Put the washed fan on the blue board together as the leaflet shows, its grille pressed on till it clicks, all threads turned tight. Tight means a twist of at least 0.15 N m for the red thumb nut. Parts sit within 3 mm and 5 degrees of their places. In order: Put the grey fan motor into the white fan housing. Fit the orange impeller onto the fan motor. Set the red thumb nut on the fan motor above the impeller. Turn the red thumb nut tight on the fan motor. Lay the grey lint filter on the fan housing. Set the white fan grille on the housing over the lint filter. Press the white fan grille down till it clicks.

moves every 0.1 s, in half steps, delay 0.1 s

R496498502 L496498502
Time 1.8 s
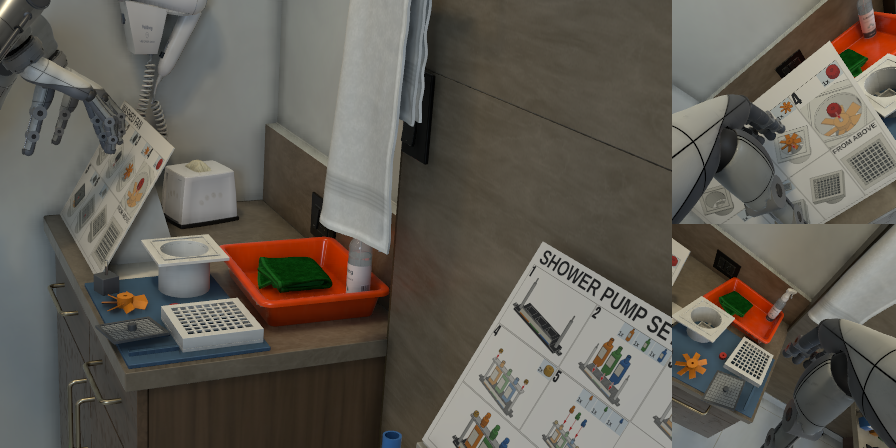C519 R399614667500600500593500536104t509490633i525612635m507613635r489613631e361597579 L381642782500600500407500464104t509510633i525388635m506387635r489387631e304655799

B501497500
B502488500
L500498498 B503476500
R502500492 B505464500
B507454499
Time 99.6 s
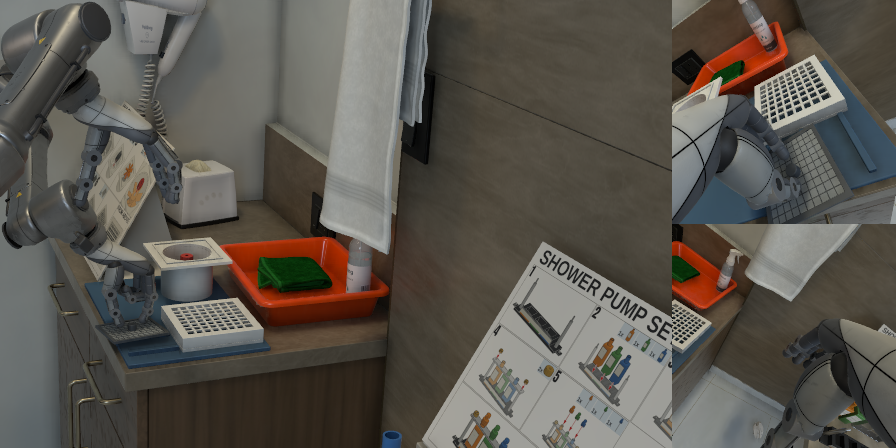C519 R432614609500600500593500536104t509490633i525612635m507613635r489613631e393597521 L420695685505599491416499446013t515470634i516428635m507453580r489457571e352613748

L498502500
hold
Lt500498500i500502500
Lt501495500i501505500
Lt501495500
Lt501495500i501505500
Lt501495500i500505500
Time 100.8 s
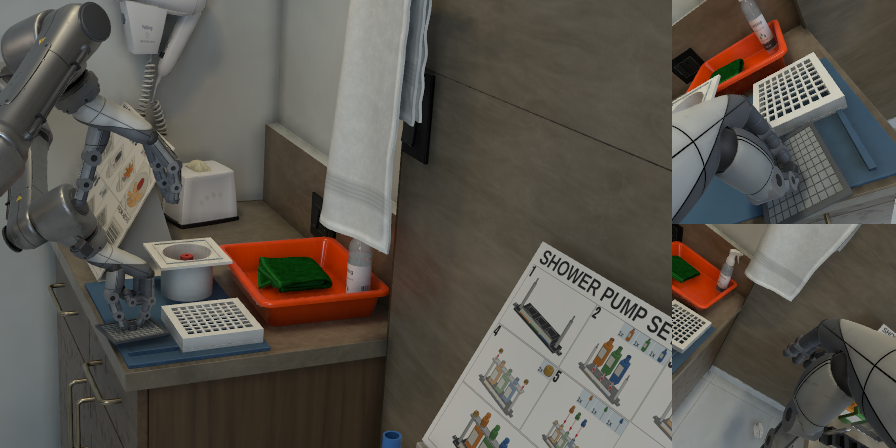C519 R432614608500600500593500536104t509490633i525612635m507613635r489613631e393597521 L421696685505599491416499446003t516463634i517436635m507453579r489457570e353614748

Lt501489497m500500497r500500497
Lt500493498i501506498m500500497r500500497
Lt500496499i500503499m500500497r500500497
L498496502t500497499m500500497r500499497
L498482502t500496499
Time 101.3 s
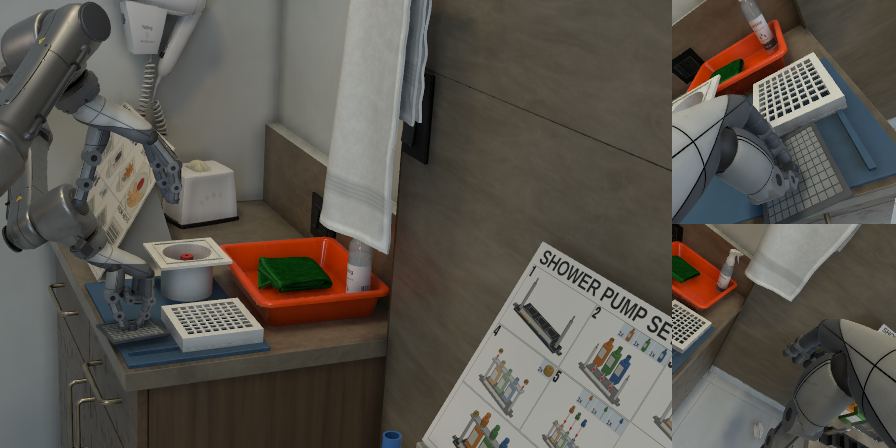C519 R432614608500600500593500536104t509490633i525612635m507613635r489613631e393597521 L420696685505599491416499446003t516463634i517436635m507452574r489457565e353614748

L498464500500502500500t500496499r500499499
L498444500
L498426502502502502500e504444504
L500412504502504504500e504430504
L501410510502506504500t500495499e495430512
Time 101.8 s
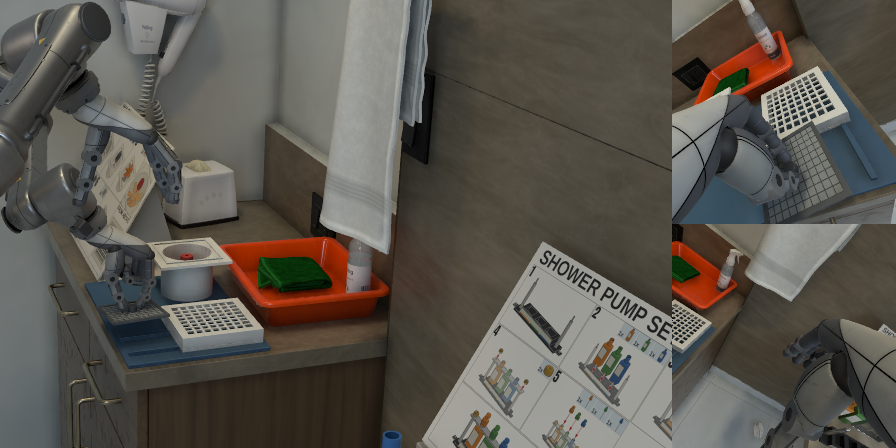C519 R432614609500600500593500536104t509490633i525612635m507613635r489613631e393597521 L421685685505599491415499447004t516464634i517435635m507452572r489455563e353606749

L510426537t500494499i500505499
L518450565500504502500t500496499i500503499
L525478584500504504500t500496499i500504499
L529494592500504502500t500496499
L529504592502504502500t500495499i501505499e472494526
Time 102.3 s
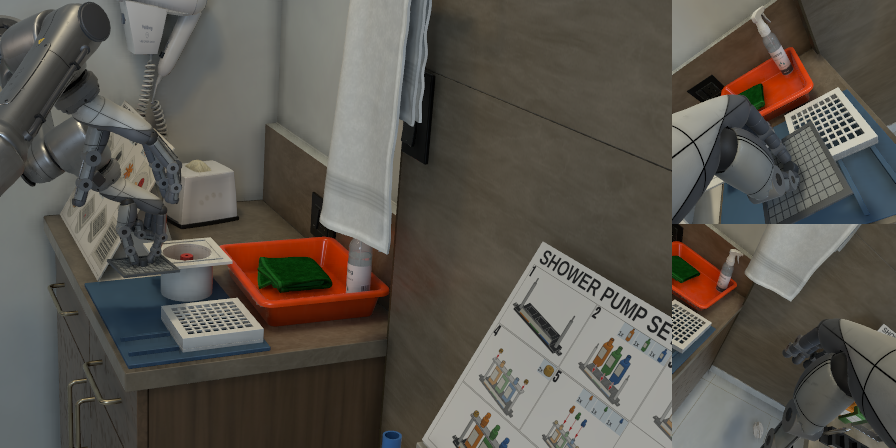C519 R431614608500600500593500536104t509490633i525612635m507613635r489613631e393597521 L424669697501600492413497451003t516463634i517435635m507452572r489455563e347594756

L527506592502504502500t500494498i501506498m500500499r500499500e477494521
L529504590502504502500t500492498i501507498m500500498r500499499e479496519
L527504592500504502500t500491497i501508497m500499497r500499498
L525504586500504500500t500490497i501509497
L522504577502504500500t500490497r500499498
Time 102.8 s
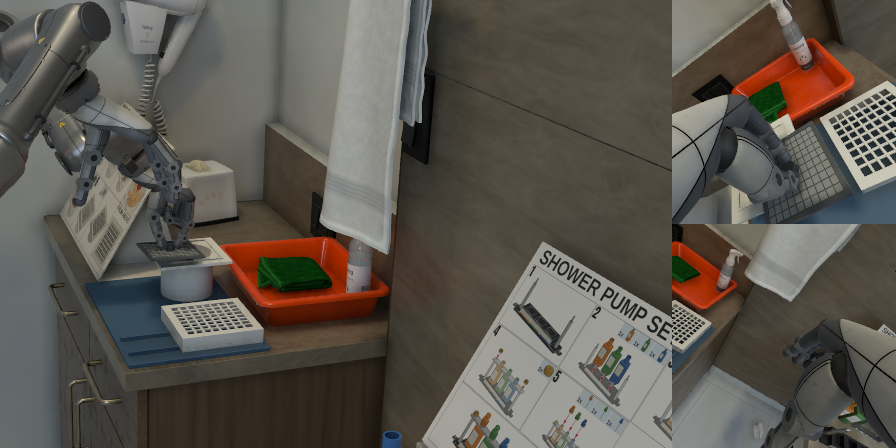C519 R432614608500600501593500536104t509490633i525612635m507613635r489613631e393597521 L433671721498600493411495454003t516463634i517436635m507452570r489454562e340592763

L517504559t500490497m500500499
L512502541t500490497
L505500522500500500500t500490497
Lt500494498i501506498
Lt499497499i500503499m500500501r500500501
